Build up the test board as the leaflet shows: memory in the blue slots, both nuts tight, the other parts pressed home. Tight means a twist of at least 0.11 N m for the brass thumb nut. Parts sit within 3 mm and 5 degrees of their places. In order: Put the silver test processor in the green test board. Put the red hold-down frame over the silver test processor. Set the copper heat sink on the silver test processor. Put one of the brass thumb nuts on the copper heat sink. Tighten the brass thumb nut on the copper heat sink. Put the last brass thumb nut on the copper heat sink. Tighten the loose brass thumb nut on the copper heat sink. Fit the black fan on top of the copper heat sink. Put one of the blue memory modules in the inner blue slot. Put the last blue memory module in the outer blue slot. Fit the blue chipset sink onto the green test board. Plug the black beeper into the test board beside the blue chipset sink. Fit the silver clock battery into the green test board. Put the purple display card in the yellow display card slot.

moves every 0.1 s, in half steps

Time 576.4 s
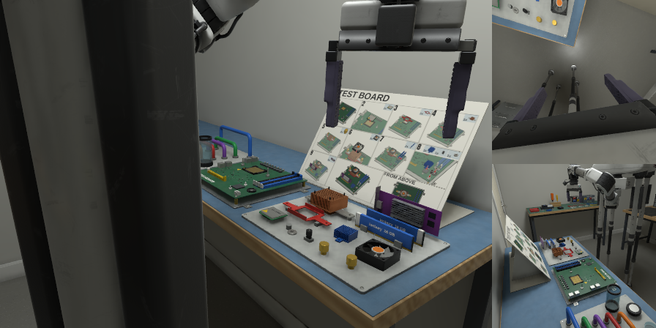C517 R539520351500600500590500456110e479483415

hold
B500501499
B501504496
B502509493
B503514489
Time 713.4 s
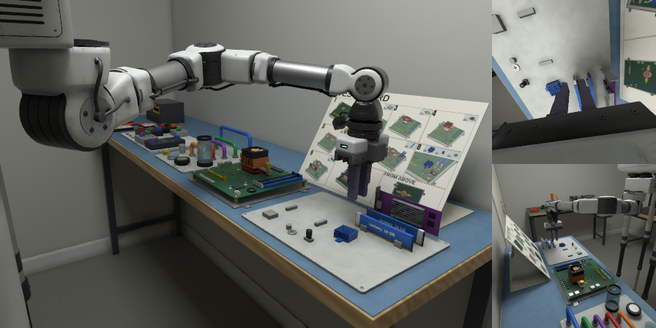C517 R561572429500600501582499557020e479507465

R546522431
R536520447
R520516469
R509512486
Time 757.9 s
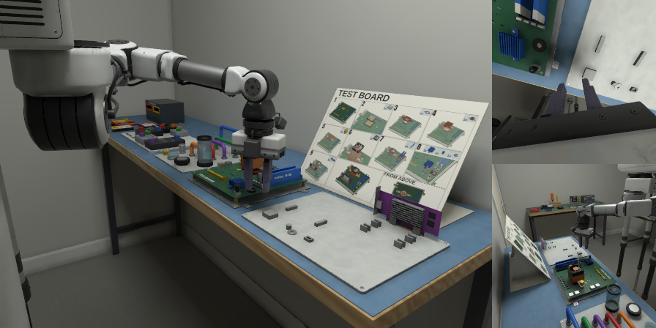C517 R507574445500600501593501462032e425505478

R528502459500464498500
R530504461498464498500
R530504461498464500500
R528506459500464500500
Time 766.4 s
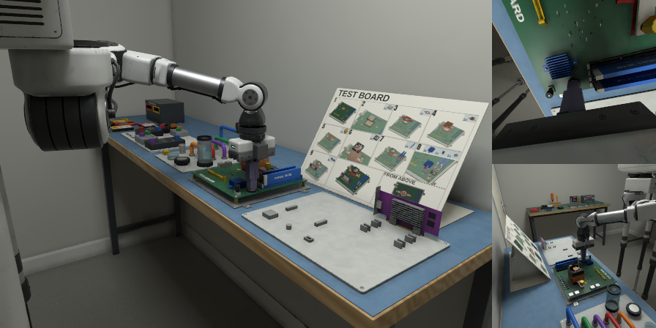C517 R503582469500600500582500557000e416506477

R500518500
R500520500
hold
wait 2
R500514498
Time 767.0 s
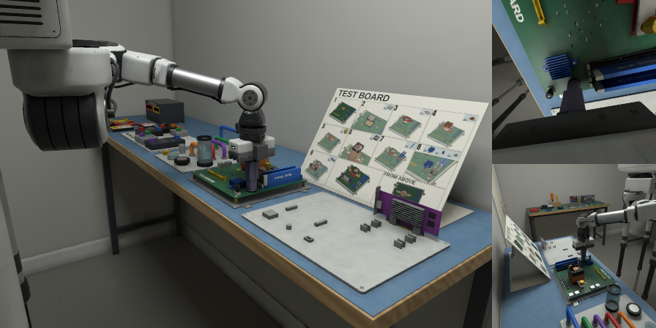C517 R503582469500600501582499557000e416506477

R500506498
R500498498
R500492498
R500488500
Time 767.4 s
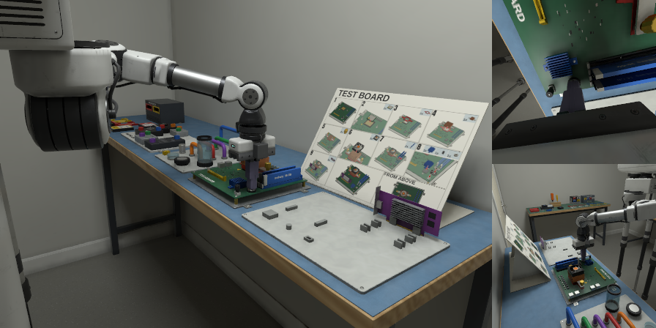C517 R503581469500600500582500557000e416505476

hold
hold
hold
R500478500500500500524
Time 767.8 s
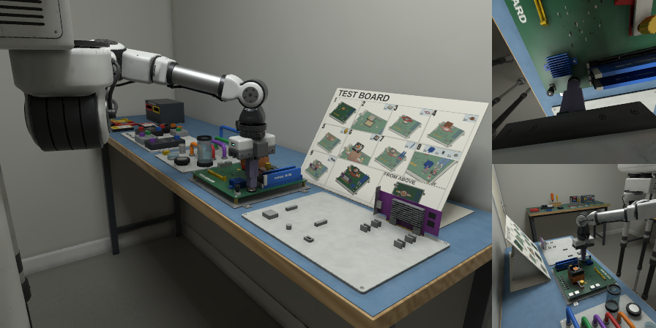C517 R503580469500600500582500557000e416505476

R505458497
R533452483
R566458465
R588470454
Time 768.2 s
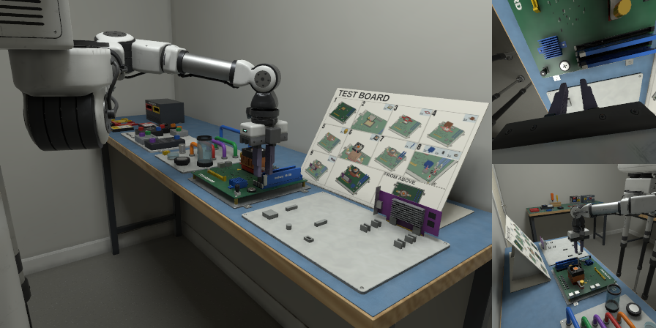C517 R513571464500600500582500557024e422500476

R595478449
R597484448
R597488448
R597492448
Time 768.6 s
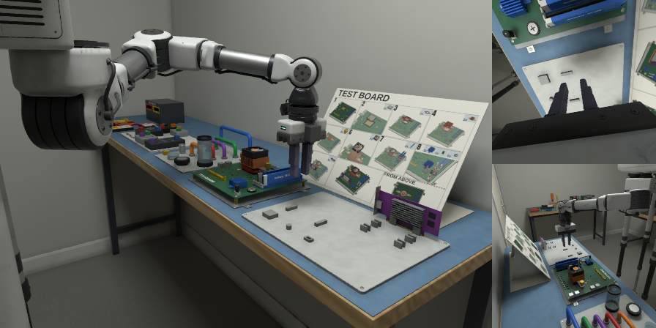C517 R534567453500600500582500557024e445499476

R599492448
R599492448
R597494448
R597496448
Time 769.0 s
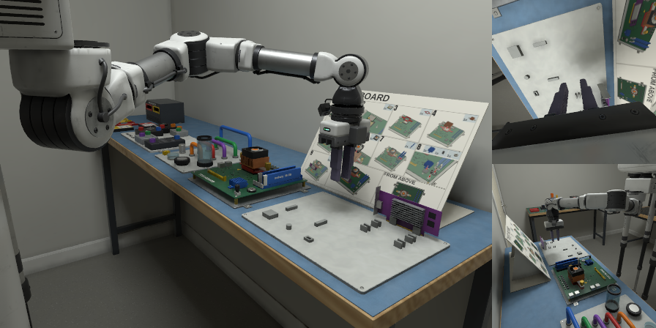C517 R555566442500600500582500557024e467500470

R599498448
R599500448
R597504448
R584510455
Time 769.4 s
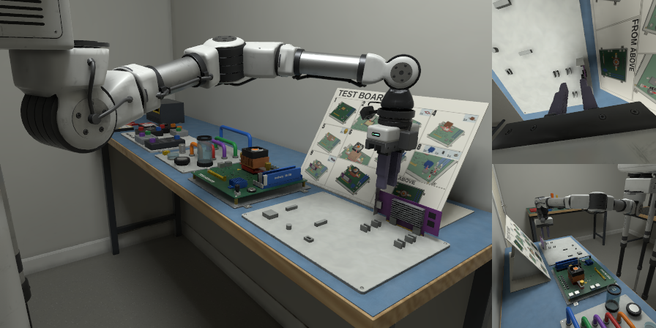C517 R577566431499600500582501557024e488503458

R568512465
R543512481502500498500
R521512491
hold
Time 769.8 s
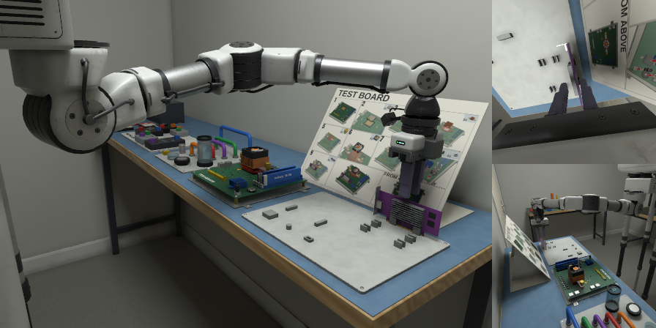C517 R585569427500600500582500557024e498506450

hold
R500500500
hold
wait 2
R498512500502500498500
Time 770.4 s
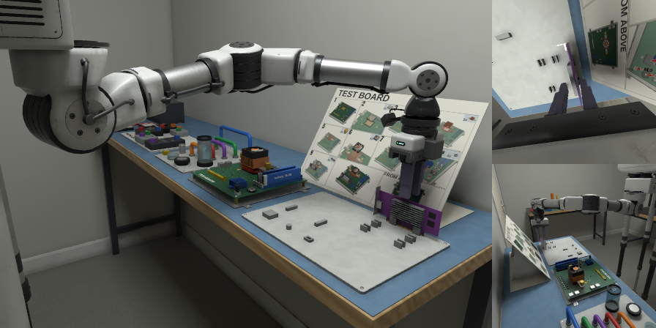C517 R585569427500600500582499557024e498506450

R498524498
R498532500
R500534500
R500528500
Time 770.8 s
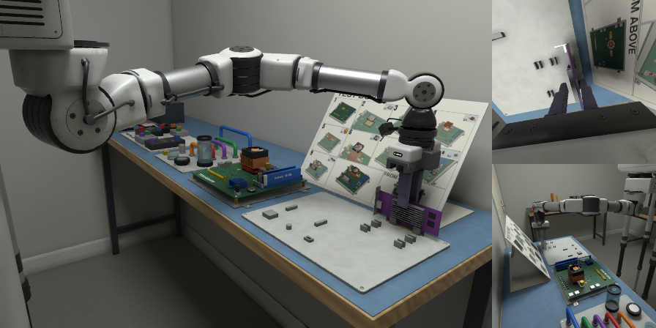C517 R584575427501600501582498557024e497509451

R500518500
hold
hold
R500500500
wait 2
R500500500500500500476
hold
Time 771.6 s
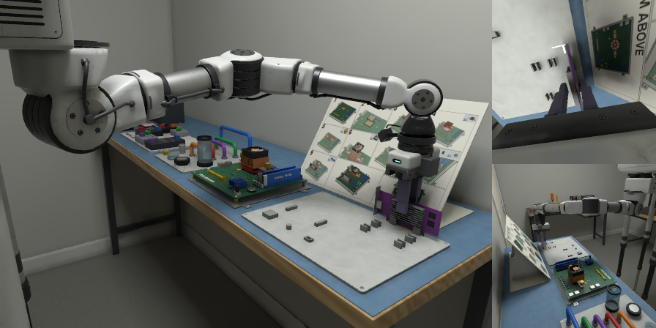C517 R584577427501600501582498557024e497510451

hold
hold
hold
hold
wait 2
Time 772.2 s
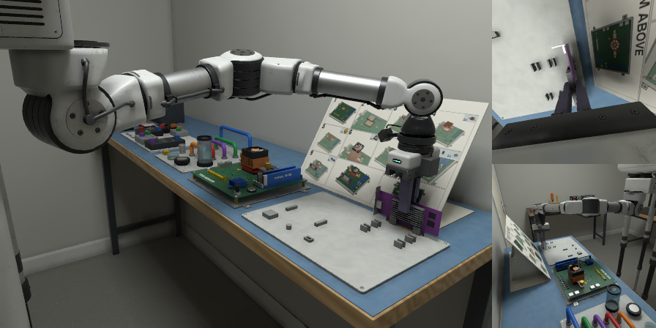C517 R584577427502600501582498557010e497510451

R500486500
R497470503
R477458515
R453456531
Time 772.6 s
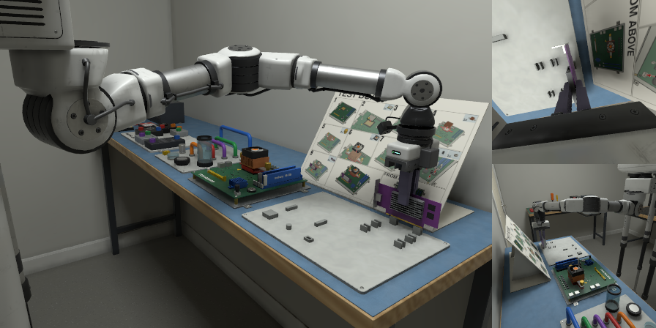C517 R583572428502600501582498557010e495507453

R432460543
R419468552
R414478557
R412480558498500502500
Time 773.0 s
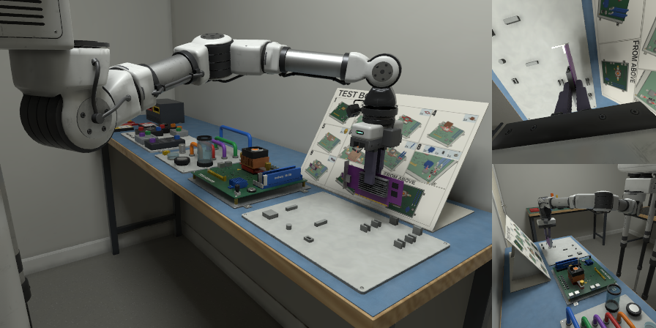C517 R566565439502600501582497557010e479501464

R412484558
R412486558
R412490558
R412490558
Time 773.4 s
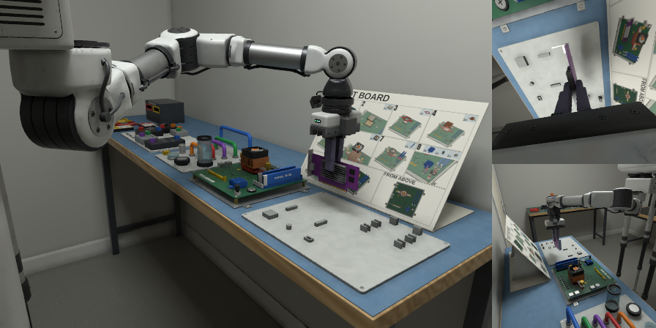C517 R547562451501600501582498557010e459498472

R412492558
R410494558
R412494558
R412494558
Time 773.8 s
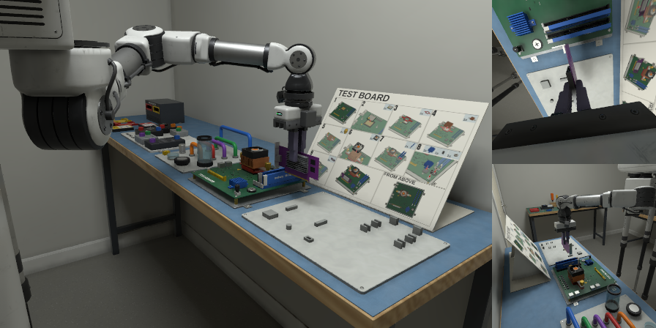C517 R528561464501600501582498557010e438497476

R412496558
R412498558498500502500
R412500558
R412504558
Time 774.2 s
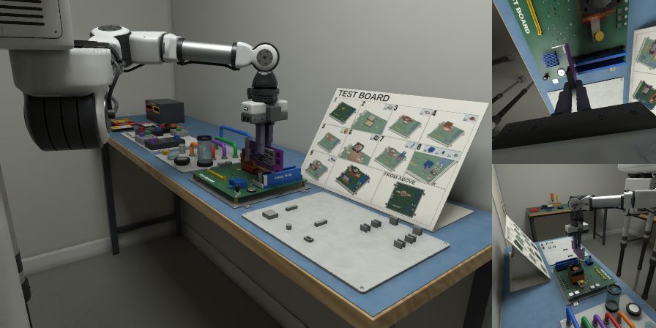C517 R511560474501600500582499557010e419497475

R413506560
R412506558
R414510557
R418516555
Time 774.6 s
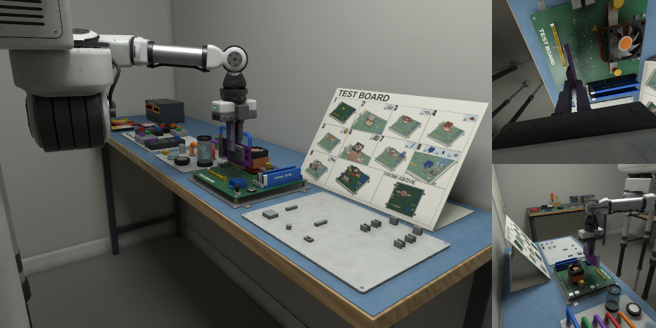C517 R490562488501600500582500557010e401500471

R430522546
R448524534
R471520518
R490514508
